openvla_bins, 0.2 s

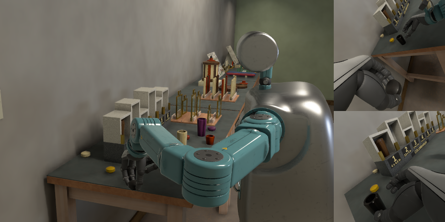R -96 227 1399, -92 38 -2, -13 -25 96, 55, tips 15 12 125, 21 82 125, 4 82 126. L -97 215 1053, -1 97 24, 52 21 -83, 31, tips 15 -23 124, 21 -70 125, 4 -69 125. Base. Camera 612, 1 -97 -25

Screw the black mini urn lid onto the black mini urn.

114 134 128 128 128 128 135 128 128 128 128 127 128 128 127 128 128 128 128 128 128 128 43 128 128 128 128 128 128 128 128 128 128 128 128
